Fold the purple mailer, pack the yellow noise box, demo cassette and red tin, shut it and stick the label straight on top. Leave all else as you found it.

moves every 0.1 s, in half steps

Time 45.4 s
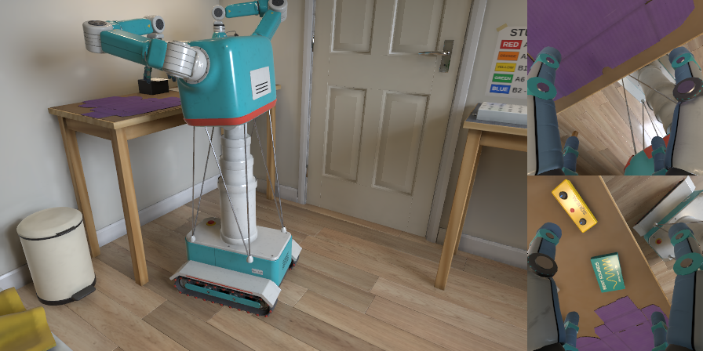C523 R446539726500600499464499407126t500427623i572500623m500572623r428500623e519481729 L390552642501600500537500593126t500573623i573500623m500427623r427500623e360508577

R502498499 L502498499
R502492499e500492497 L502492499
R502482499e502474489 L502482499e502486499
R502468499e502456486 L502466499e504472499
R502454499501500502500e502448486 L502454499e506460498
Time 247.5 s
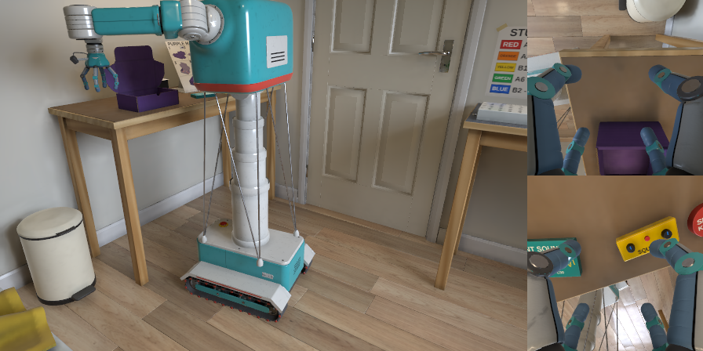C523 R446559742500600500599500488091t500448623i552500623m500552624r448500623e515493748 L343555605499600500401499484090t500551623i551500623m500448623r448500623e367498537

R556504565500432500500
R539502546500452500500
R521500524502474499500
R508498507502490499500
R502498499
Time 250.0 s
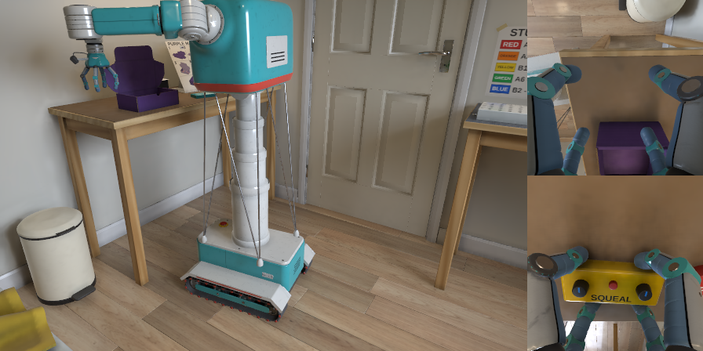C523 R453582751500600500598500520062t500457623i534500624m500532623r472500622e519500748 L343555605499600500401499484090t500551623i551500623m500448623r448500623e367498537

Rt500515497i473500489m500476490r521500491
Ri472500489r519500492
Rt500512498i473500490m500477491
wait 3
R502494499
R502486499
R500460500
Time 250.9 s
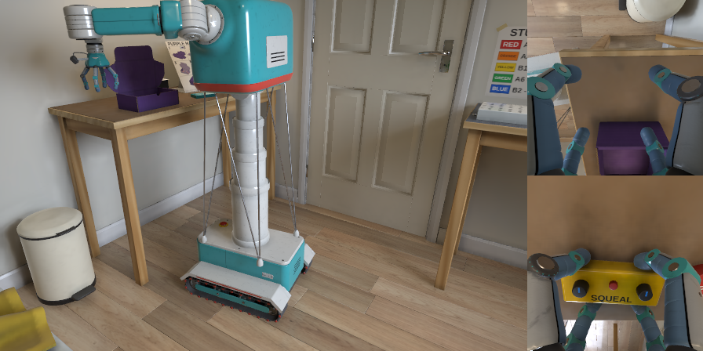C523 R453581751500600500598500520059t500459623i534500623m500532623r473500622e519499748 L343555605499600500401499484090t500551623i551500623m500448623r448500623e367498537

R500432500
R500410497
R497402492500498500500
R480418473500486500500
R457446450498474501500
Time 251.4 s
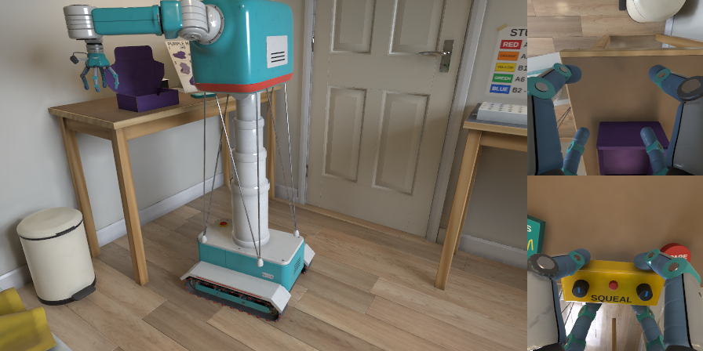C523 R451560748500600501597500525059t500459623i534500623m500532623r473500622e521490747 L343555605499600500401499484090t500551623i551500623m500448623r448500623e367498537

R434474429499462498500e440526513 Le500502500
R421492415499454498500
R416500408500450500500
R415500407500450500500
R416498408500450500500i473501490m501477491r519501492
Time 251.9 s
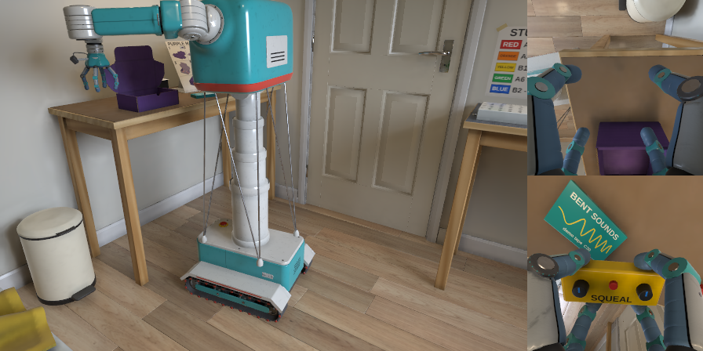C523 R431558726500600500579500562059t500459623i534500623m500532623r473500622e499501749 L343555605499600500401499484090t500551623i551500623m500448623r448500623e367498537

R416500405500450500500i473501490m501477491r519501492
R417500407501452502500i473501490m501477491r519501492
R416498405501450502500i473501490m502477491r519501492
R417498407500450500500i473501490m502477491r519501492
R416498405500450500500i473502490m502477491r519502492
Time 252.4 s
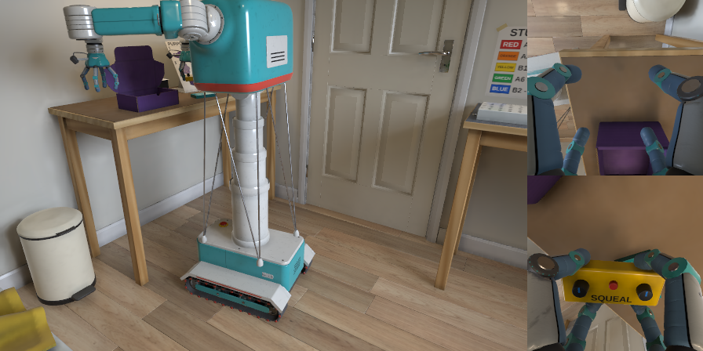C523 R408559701500600500542500591059t500459623i534500623m500532623r473500622e469508739 L343555605499600500401499484090t500551623i551500623m500448623r448500623e367498537

R417498407500450500500i473502490m502477491r519502492
R419498409500450500500i473502490m502477491r519502492
R416498408500450500500i473502490m502477491r519502492
R420498410498452501500i473502490m502477491r519502492
R437498427498462501500i473502490m502477491r519502492
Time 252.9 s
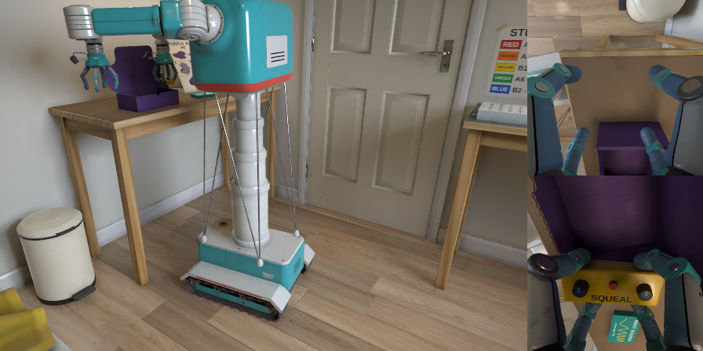C523 R386559676500600500497500600059t500459623i534500623m500532623r473500622e444508719 L343555605499600500401499484090t500551623i551500623m500448623r448500623e367498537

R456498448501472502500i473502489m502477491r519502492
R478496474501486502500i473502489m502477491r519502492
R494496492i473502489m502477491r519502492
Ri473502490m502477491r519502492
Ri473502490m502477491r519502492
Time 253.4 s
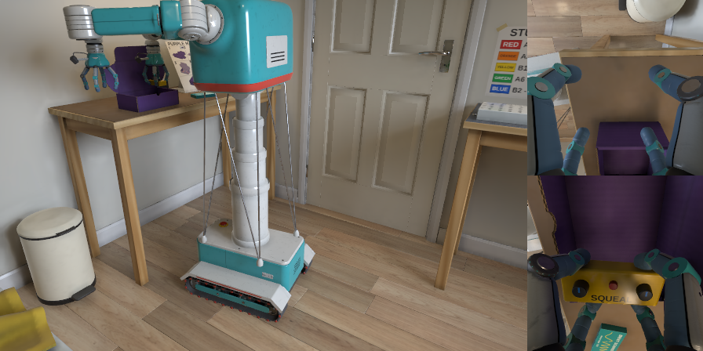C523 R380560669500600500484500599059t500459623i534500623m500532623r473500622e438507711 L343555605499600500401499484090t500551623i551500623m500448623r448500623e367498537

Ri473502490m502477491r519502492
R502496499i473502489m503477491r519502492
R502506499i473502489m503477491r519502492
R500524500500498500500i473503489m503477491r519503492
R500546500i473503490m503477491r519503492
R499566498i473503489m503477491r519503492
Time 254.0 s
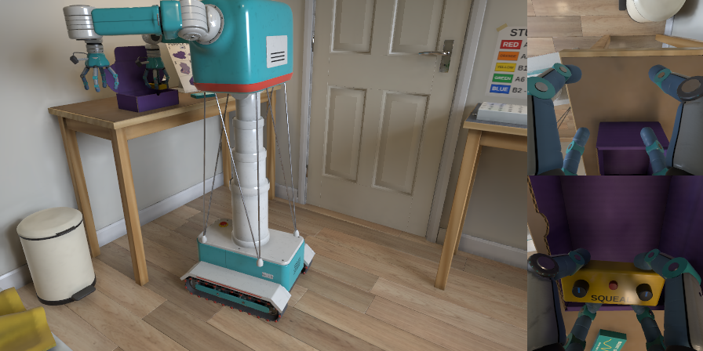C523 R379565669500600500484500599059t500459623i534500623m500532623r473500622e438510710 L343555605499600500401499484090t500551623i551500623m500448623r448500623e367498537

R502572499i473503489m503477491r519503492
R500566500i473503489m503477491r519503492
R500548500i473503489m503477491r518503492
R502528499i473503489m503477491r518503492
R503512500i473503489m503477491r518503492
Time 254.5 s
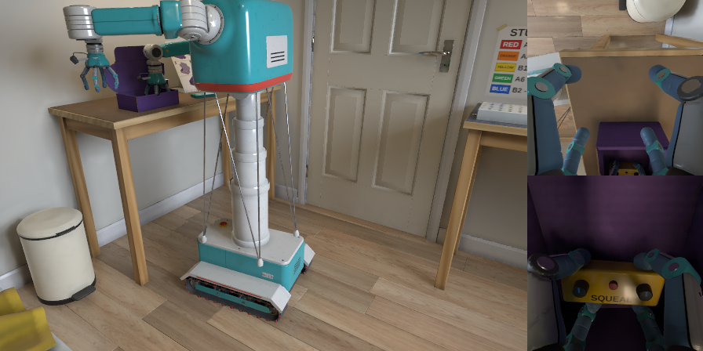C523 R379581668500600500484500599059t500459623i534500623m500532623r473500622e439518708 L343555605499600500401499484090t500551623i551500623m500448623r448500623e367498537

Ri473503489m503477491r518503492
Ri473503489m503477491r518503492
Ri473503489m503477491r518503492
Ri473503489m503477491r518503492
Rt500506499i486502496m502488497r510502497
Rt500501500i499500500m500499500r501500500
Rt500499500i501500500m500501500r499500500
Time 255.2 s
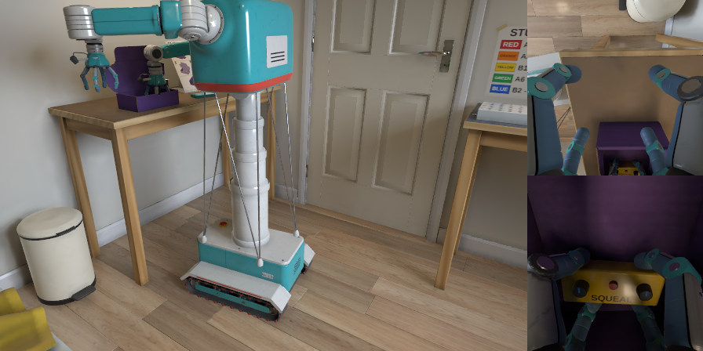C523 R379581669500600500484500599061t500458623i535500623m500532623r472500622e439518708 L343555605499600500401499484090t500551623i551500623m500448623r448500623e367498537

Rt500497500i502500500m500502500r498500500
Rt500496500i503500500m500503500r497500500
Rt500492500i510500500m500512500r487500500
Rt500484500i521500499m500523499r472500500
Rt500479500i525500499m500527499r469500500
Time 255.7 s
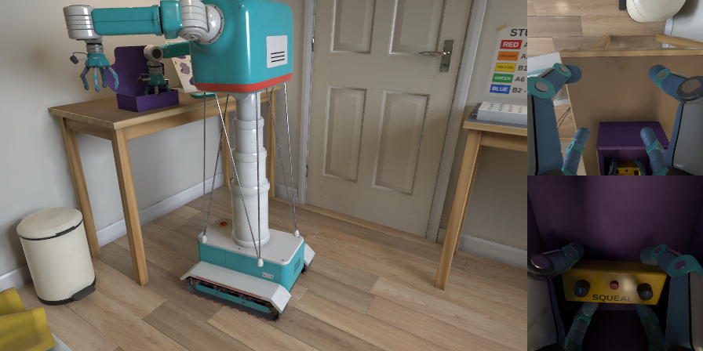C523 R379581669500600500484500599083t500448623i545500624m500544623r460500623e439518708 L343555605499600500401499484090t500551623i551500623m500448623r448500623e367498537

Rt500479500i526500499m500527499r469500500
Rt500487500i519500500m500519500r479500500
Rt500494500m500514499
hold
hold
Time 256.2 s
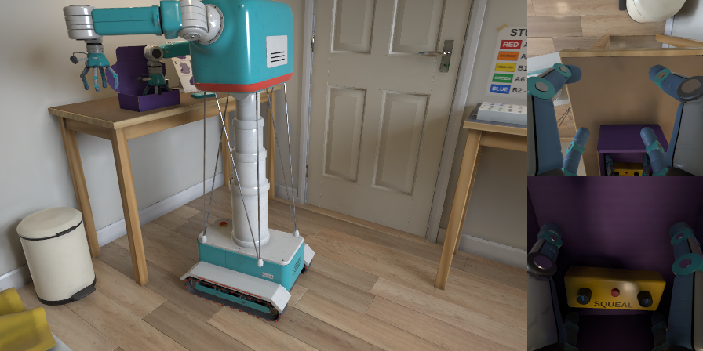C523 R379581669500600500484500599126t500427623i573500623m500573623r427500623e439518708 L343555605499600500401499484090t500551623i551500623m500448623r448500623e367498537

Ri499500500
R502494499
R502492499
R500476497
R499450496m500499500
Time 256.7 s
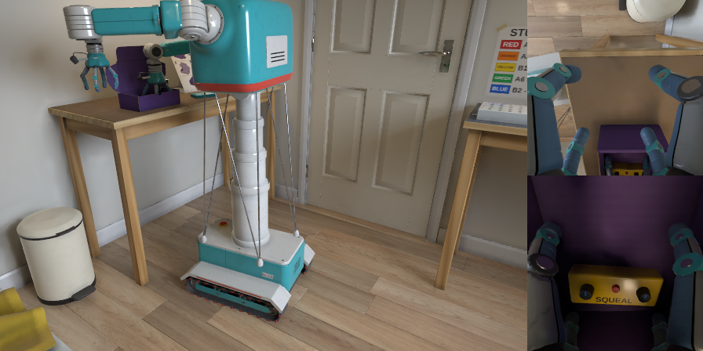C523 R379578668500600500484500599126t500427623i572500623m500575623r427500623e439517708 L343555605499600500401499484090t500551623i551500623m500448623r448500623e367498537

R494426489
R491410484
R497408490500502500500
R514420509500504500500
R537448540500508500500
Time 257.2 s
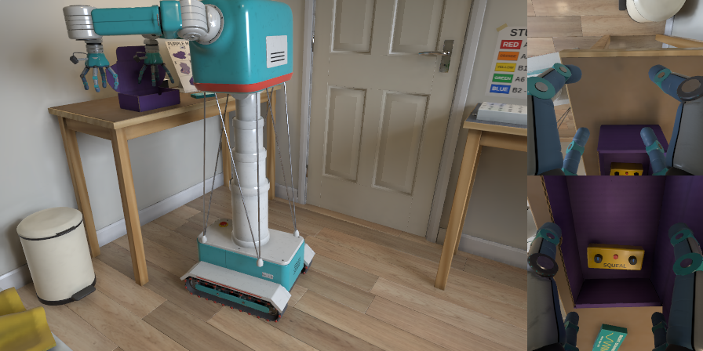C523 R379557668499600500486500599126t500427623i572500623m500573623r427500623e437506710 L343555605499600500401499484090t500551623i551500623m500448623r448500623e367498537

R563478570500512500500e555502576
R580500590499516498500
R586506598499516498500
R585506596500516500500
R587508595500516500500
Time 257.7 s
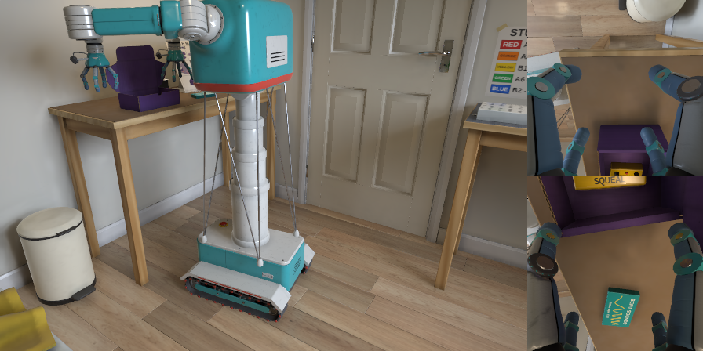C523 R400557693499600500500500600126t500427623i572500623m500573623r427500623e457507732 L343555605500600500401500484090t500551623i551500623m500448623r448500623e367498537

R585508596499518498500
R585506596499518498500
R581506591502516499500
R573504580500514500500
R554502559500510500500
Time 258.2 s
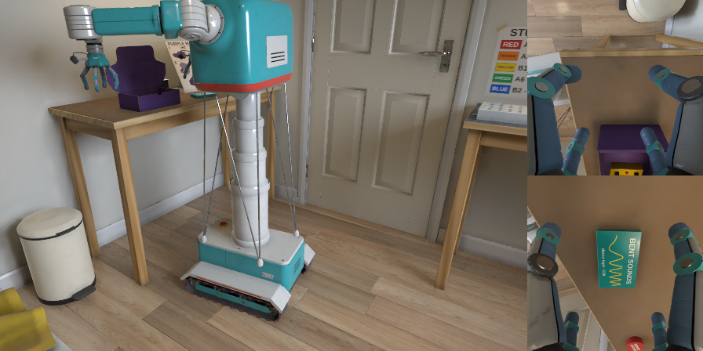C523 R420560717500600500515500599126t500427623i572500623m500573623r427500623e485504746 L343555605499600500401499484090t500551623i551500623m500448623r448500623e367498537

R528500531
R510500510502502499500
hold
hold
R502496499
hold
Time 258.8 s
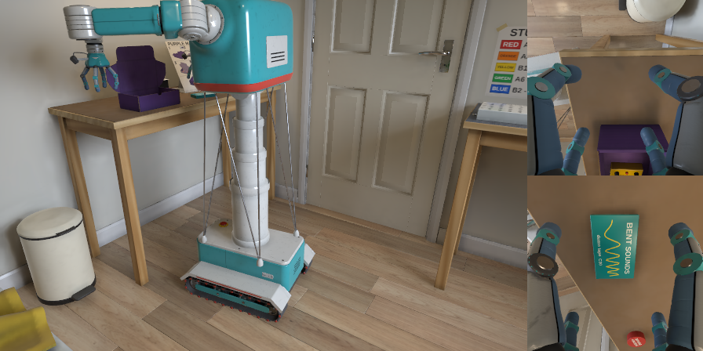C523 R423560720500600500516500599126t500427623i572500623m500573623r427500623e489503747 L343555605499600500401499484090t500551623i551500623m500448623r448500623e367498537

R500506500t500505500i495500500m500494500r505500500
R499526498
R499548498m500495500
R497566500t500503500i496500500m500495500r503500500
R497572500t500503500i496500500m500495500r504500500
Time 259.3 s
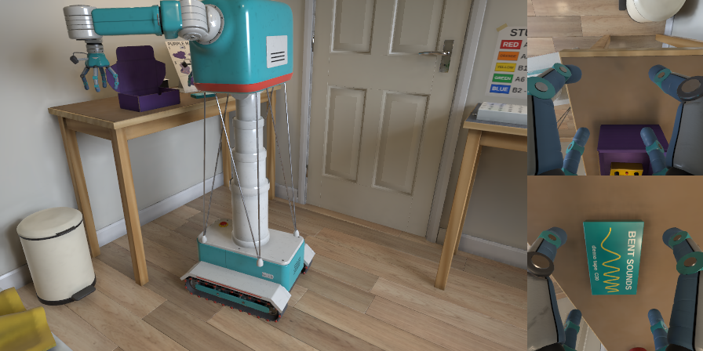C523 R422572720500600500516500599118t500433624i566500624m500565623r433500624e489508747 L343555605499600500401499484090t500551623i551500623m500448623r448500623e367498537

R499568498t500503500i496500500m500495500
R502552499t500503500i496500500m500496500r503500500
R502532499t500503500i497500500m500496500r503500500
R502514499t500503500i497500500m500496500r503500500
Rt500503500i497500500m500495500r503500500
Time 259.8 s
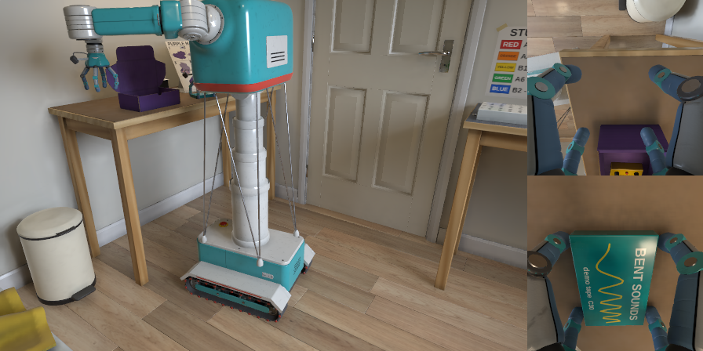C523 R422582719500600500516500599107t500438623i560500624m500558623r439500624e488514745 L343555605499600500401499484090t500551623i551500623m500448623r448500623e367498537

Rt500503500i496500500m500495500r503500500
Rt500504500m500495500r503500500
Rt500504500i496500500m500495500r503500500
Rt500504500i496500500m500500499r499500500
Rt500504500m500501500
Rt500499500i496500500
Rt500502500m500493501r504500500
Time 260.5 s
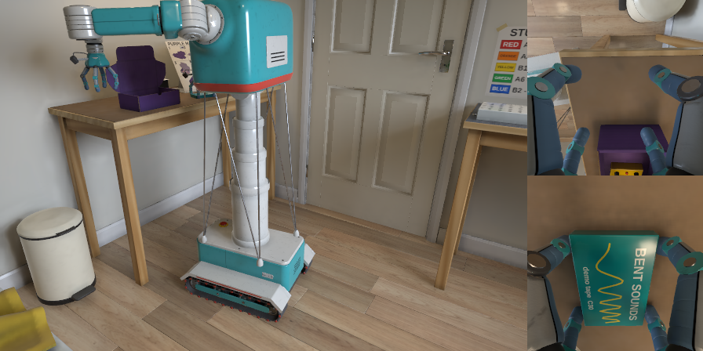C523 R422582720500600500517500599101t500442623i555500623m500556623r440500624e488514745 L343555605499600500401499484090t500551623i551500623m500448623r448500623e367498537

R502488499t500508501i489500501m500486501r512500501
R502468499t500514501i483500500m500480500r519500501
R500440500i482500500m500481499r518500501
R500414497r518500500
R497406492t500512500i483500499
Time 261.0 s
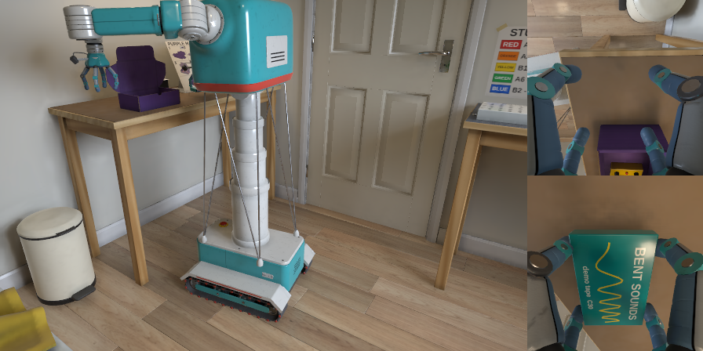C523 R422571720500600500516500599095t500444624i553500624m500552624r443500624e488508746 L343555605499600500401499484090t500551623i551500623m500448623r448500623e367498537

R490412483500498500500
R472436463500494500500
R449466438500490500500
R433488421499490498500
R425496411500488500500
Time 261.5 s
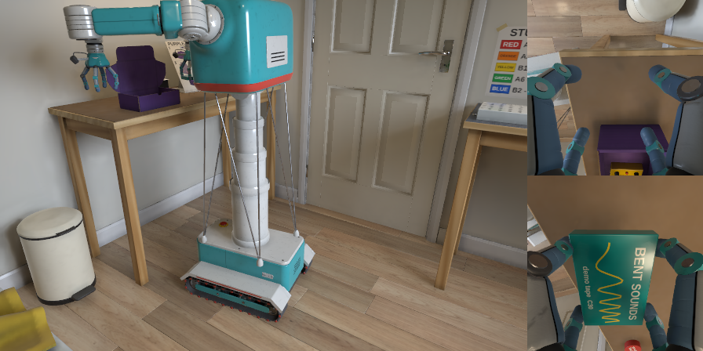C523 R412558708500600500510500599095t500444624i553500624m500552624r443500624e475505743 L343555605499600500401499484090t500551623i551500623m500448623r448500623e367498537

R423500408500486500500
R426500408500486500500
R424500409501488502500
R423500408501488502500
R425498407498488501500
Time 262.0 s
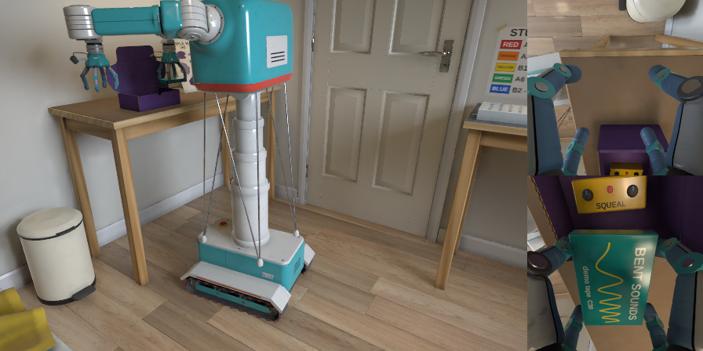C523 R391559683501600500498500600095t500444624i553500624m500552624r443500624e449508725 L343555605499600500401499484090t500551623i551500623m500448623r448500623e367498537

R426498408498486501500
R425498411501486502500i483499499r517499500
R424498409501488502500i483499499r517499500
R434498419500490503500i483499499r517499500
R453498440501492502500i483499499r517499500
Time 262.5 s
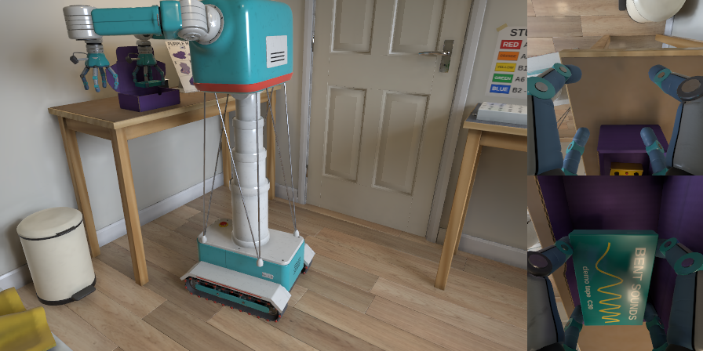C523 R371559658500600500487500599095t500444624i553500624m500552624r443500624e432506698 L342555605499600500401499484090t500551623i551500623m500448623r448500623e367498537

R474498465500494500500i483499499r517498500
R489498486i483498499r517498500
Ri483498499r517498500
R503496500500500503500i483498499r517498500
Ri483498499r517498500
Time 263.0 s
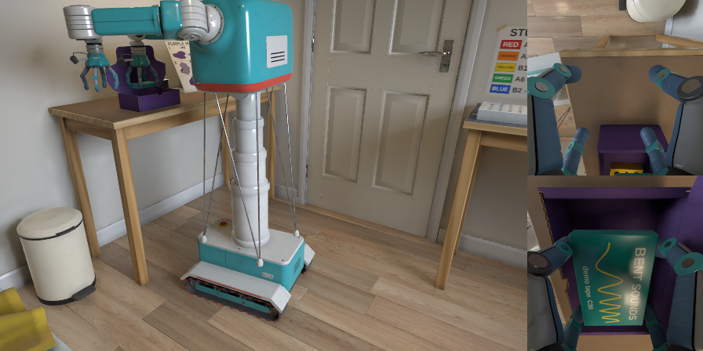C523 R368560654500600500484500599095t500444624i553500624m500552624r443500624e429505692 L343555605499600500401499484090t500551623i551500623m500448623r448500623e367498537

R502496499i483498499r517498500
R500506500i483498499r517498500
R500524500i483498499r517498500
R501548502i483498499r517498500
R501568502i483498499r517498500
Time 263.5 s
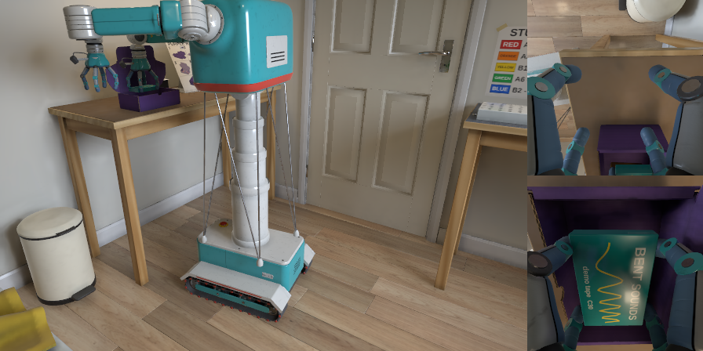C523 R368565654500600500484500599095t500444624i553500624m500552624r443500624e430508691 L343555605499600500401499484090t500551623i551500623m500448623r448500623e367498537

R502574499i483498499r517498500
R502566499i483498499r517498501
R502548499i483498499r517498501
R502530499500498500500i483498499r518497500
R503514500i483497499r518497500
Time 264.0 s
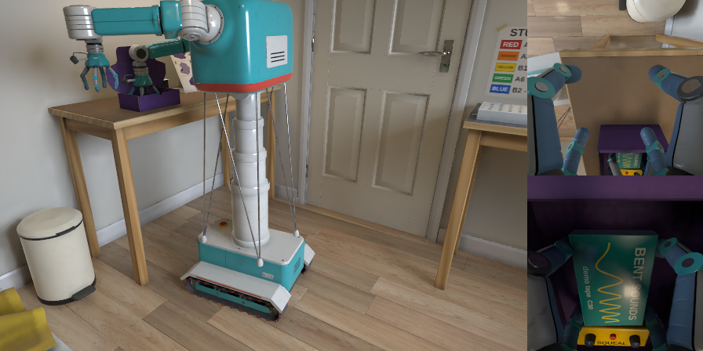C523 R368581654500600500484500599095t500444624i553500624m500552624r443500624e431516688 L343555605499600500401499484090t500551623i551500623m500448623r448500623e367498537

Ri483497499r518497500
Ri483497499r518497500
Ri483497499r517497500
Ri483497499r517497500
Rt500506500i491499500m500491500r509499501
Rt500500501i500500501m500500501r500500501
Rt500499500i501500500m500501500r499500500
Rt500498500i502500500m500502500r498500500
R500498500t500497500i503500500m500503500r497500500
Rt500492500i509500500m500510500r492500500
Rt500491499i512500499m500512499r489500499
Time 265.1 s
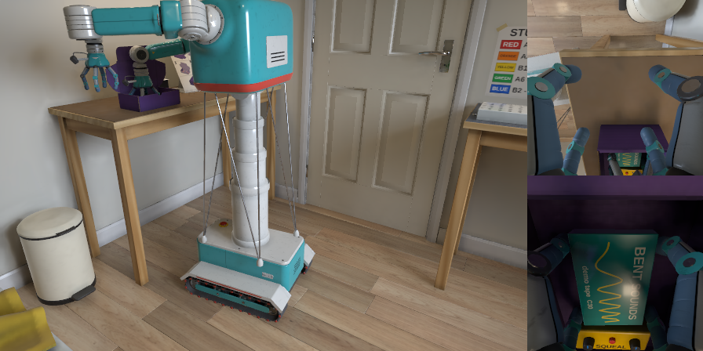C523 R368582654500600500484500599106t500438624i558500624m500557624r437500624e431516688 L343555605499600500401499484090t500551623i551500623m500448623r448500623e367498537

Rt500492499i512500499m500508500r494500500
Ri505500500r501500500
Rt500498499i500500499m500501500
R502496499t500501500i498500500
R502494499t500503500i498500500
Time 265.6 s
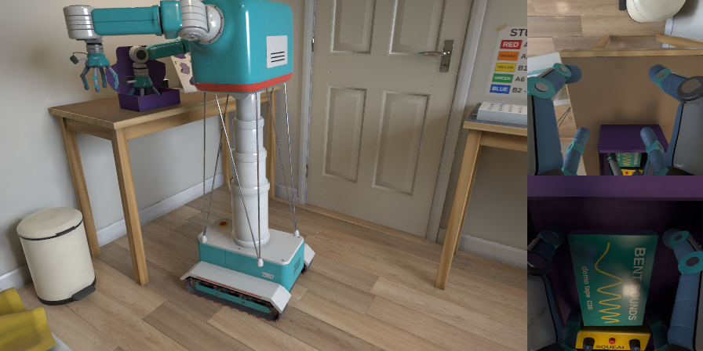C523 R368582654500600500484500599121t500432622i566500623m500566624r434500624e431516688 L343555605499600500401499484090t500551623i551500623m500448623r448500623e367498537

R502486499
R503472500
R504450502
R506430505
R508416507e501468524
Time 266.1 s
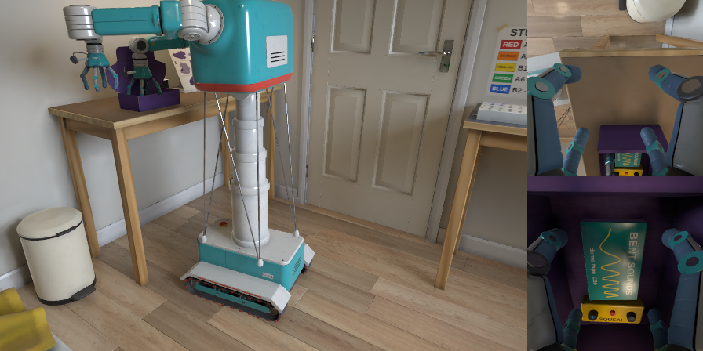C523 R368570655500600500483500599118t500434623i566500623m500566624r435500624e430511691 L343555605499600500401499484090t500551623i551500623m500448623r448500623e367498537

R508412507
R506422505
R504440502
R503464500
R502484499
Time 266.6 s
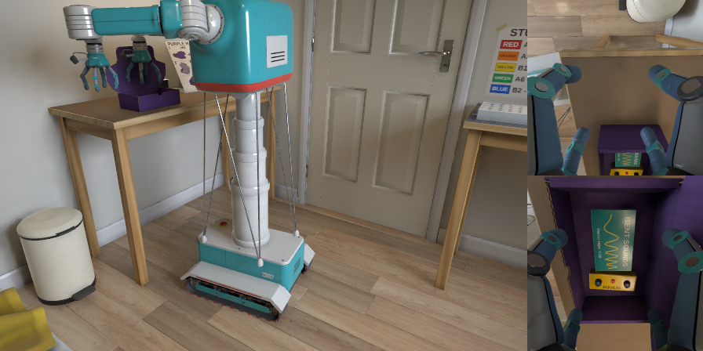C523 R369555656500600500483500599118t500434623i566500623m500566624r435500624e430503695 L343555605499600500401499484090t500551623i551500623m500448623r448500623e367498537

hold
hold
hold
R519498518500512500500t500508501i492500500m500493500r507500500
R540500540500526500500t500512501i488500500m500489500r511500500
R562502569500542500500t500511500i488500500m500489499r510500499
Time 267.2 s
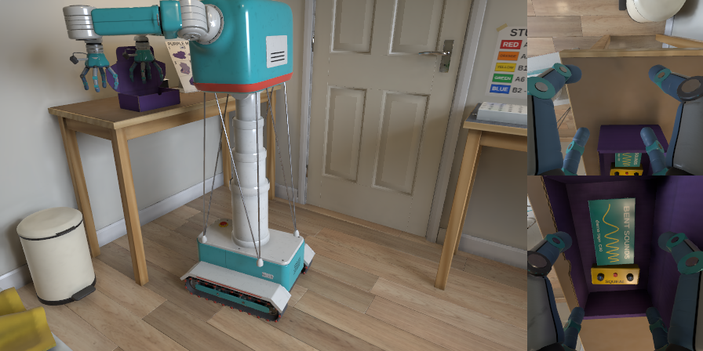C523 R373555660500600500492500600106t500441623i559500623m500560624r440500624e433504701 L343555605500600500401499484090t500551623i551500623m500448623r448500623e367498537

R577502585500552500500t500507500i495500500m500490500r510500500
R585502593500556500500t500504500i495500500m500496500r504500500
R588502594500558500500t500504500i496500500m500496500r504500500
R588502594498558501500t500496500i494500500m500494500r505500500
R587502592500558500500t500498500i498500500m500498500r502500500e596516581
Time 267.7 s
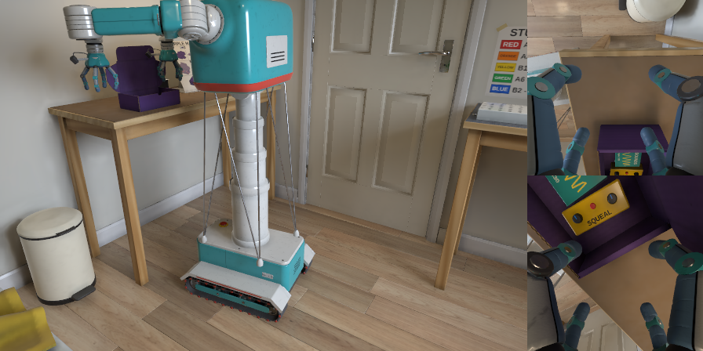C523 R394556685500600500542500591089t500448623i550500623m500550623r450500623e452507728 L343555605500600500401500484090t500551623i551500623m500448623r448500623e367498537

R585500593500558500500t500499500i498500500m500498500r502500500e597508569
R587502595500558500500t500508500i491500500m500492500r508500500
R585502593500556500500t500504500i501500500m500501500r499500500
R587502592500556500500i502500500
R585500593500556500500
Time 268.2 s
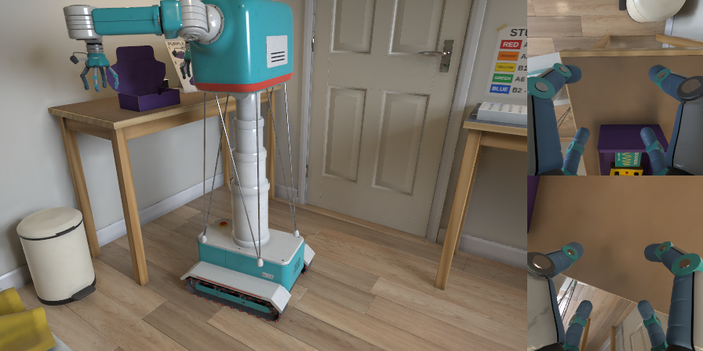C523 R416557711500600500583500556084t500451623i548500623m500547623r452500624e481507744 L343555605500600500401499484090t500551623i551500623m500448623r448500623e367498537

R585502593500558500500
R587502592500556500500
R588502594500558500500
R587500592500556500500
R585500593500556500500
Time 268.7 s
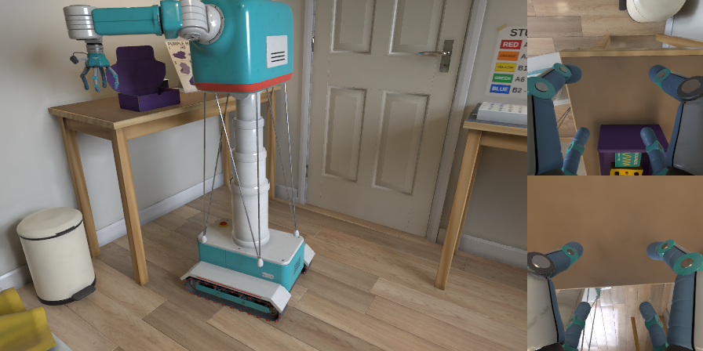C523 R439558736500600500600500506086t500450623i549500623m500549623r450500623e510498749 L343555605500600500401499484090t500551623i551500623m500448623r448500623e367498537

R587502595500558500500
R585502593500558500500
R587500595500556500500
R583500590500554500500
R569500571500544500500
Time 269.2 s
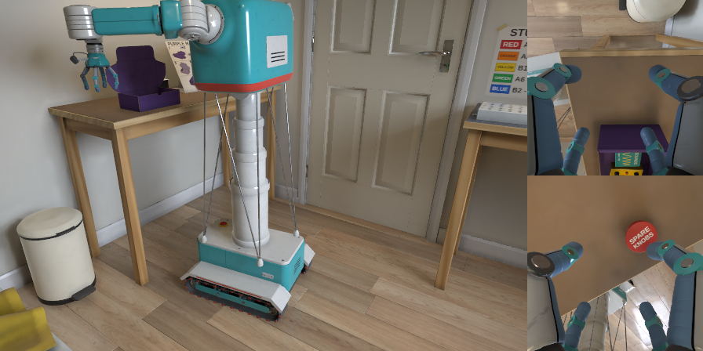C523 R461559762500600499589500454086t500450623i549500623m500549623r450500623e528484745 L343555605499600500401499484090t500551623i551500623m500448623r448500623e367498537

R548500551502532499500
R526500528502516499500
R509498508
R502496499500500500500
hold
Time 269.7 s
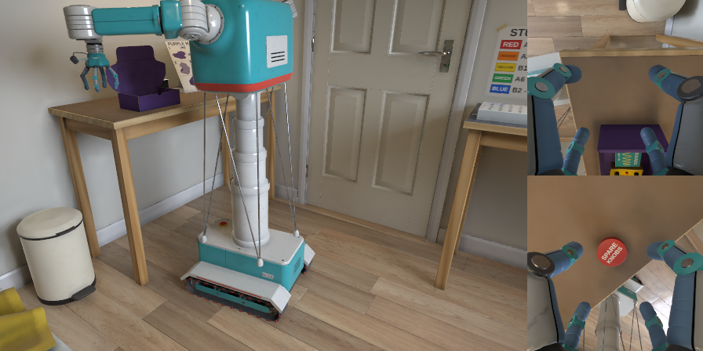C523 R468560769500600500581500442086t500450623i549500623m500549623r450500623e530481743 L343555605499600500401499484090t500551623i551500623m500448623r448500623e367498537

R500500497t500504500i496500500m500496500r504500500
R499518498500498500500t500505500i495500500m500495500
R497538500500494500500i495500500r504500500
R496560501500492500500t500504500i495500500m500495500r505500500
R497574500500492500500t500504500i495500500m500495500r505500500
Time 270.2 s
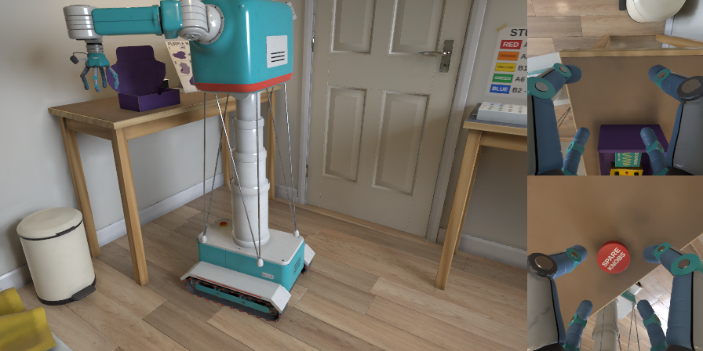C523 R467568769500600500583500444076t500455624i544500623m500545623r454500623e529486745 L343555605499600500401499484090t500551623i551500623m500448623r448500623e367498537

R499572498t500504500i495500500m500495500r505500500
R500558500t500505500i495500500m500495500r505500500
R500540500t500505500i495500500m500495500r505500500
R502522499t500505500i495500500m500495500r505500500
Rt500506500i495500500m500495500r505500500
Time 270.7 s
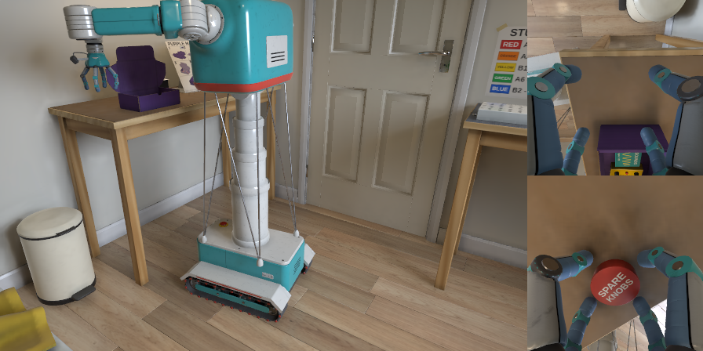C523 R466582769500600500584499446062t500462624i537500623m500538623r462500623e526495746 L343555605499600500401499484090t500551623i551500623m500448623r448500623e367498537

Rt500506500i495500500m500495500r506500500
Rt500506500i495500500m500495500r506500500
Rt500506500i495500500m500494500r506500500
Rt500506500i495500500m500495500r506500500
Rt500506500i495500500m500494500r506500500
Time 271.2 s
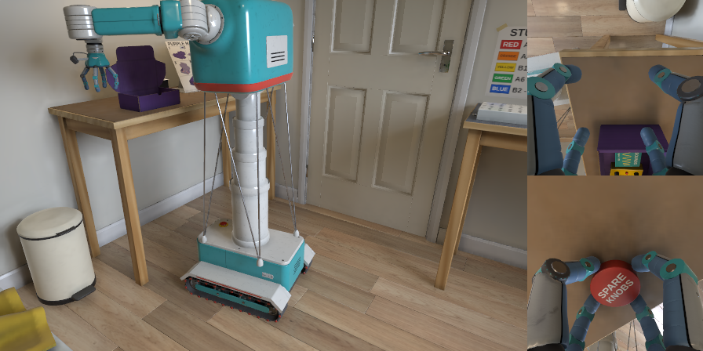C523 R466582769500600500584500446046t500471624i530500623m500531624r469500624e526495746 L343555605499600500401499484090t500551623i551500623m500448623r448500623e367498537

Rt500501500i495500500m500499500r506500500
Rt500505498i495500498m500494498r506500498
Rt500512495i486500494m500484494r515500494
Rt500518492i477500490m500475489r524500489
R500494500t500519492i475500489m500474488r526500488
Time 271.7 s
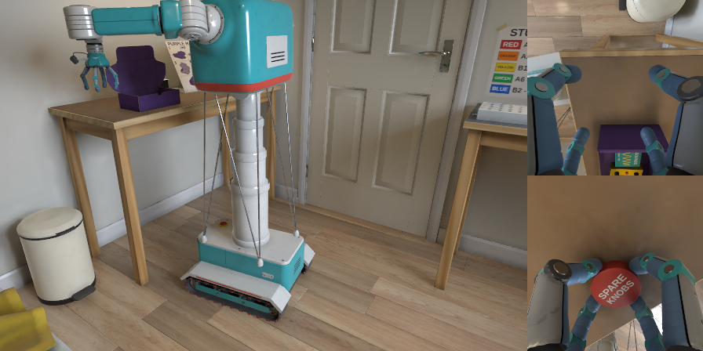C523 R466582769500600500584500446042t500473623i528500623m500529623r472500623e527495746 L343555605499600500401499484090t500551623i551500623m500448623r448500623e367498537

R502474499
R502448499
R502420499m500475489
R499400496500498500500
R486408481500490500500
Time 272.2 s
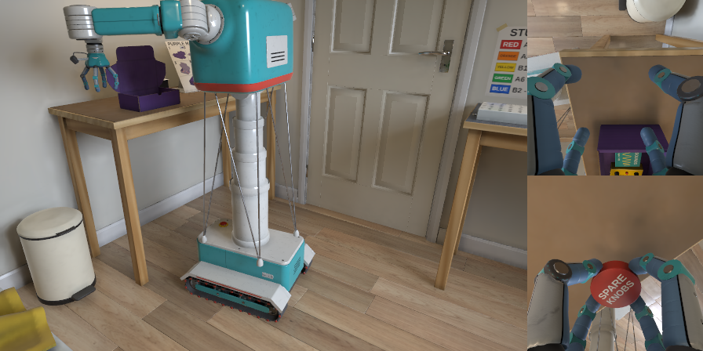C523 R466564769500600500585500447042t500474623i528500622m500529623r472500623e529486745 L343555605499600500401499484090t500551623i551500623m500448623r448500623e367498537

R468430461500478500500
R444462435500462500500
R423486415500450500500
R415500404499446498500e441550522
R413500405500444500500
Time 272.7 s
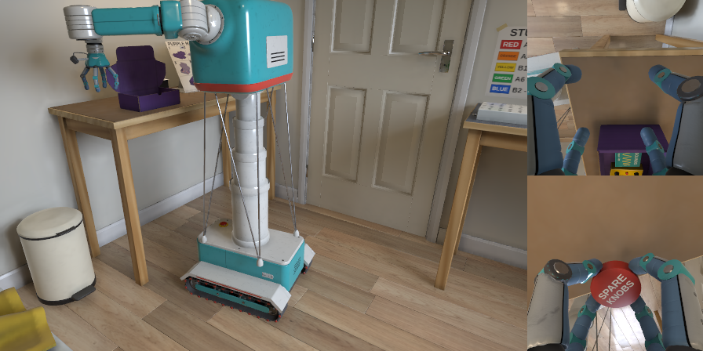C523 R448558748501600500599499485042t500474623i528500622m500529623r472500623e522490747 L343555605499600500401499484090t500551623i551500623m500448623r448500623e367498537

R414498402500444500500
R415500401500444500500
R415500401500444500500
R415498404498446501500
R415498404500444500500
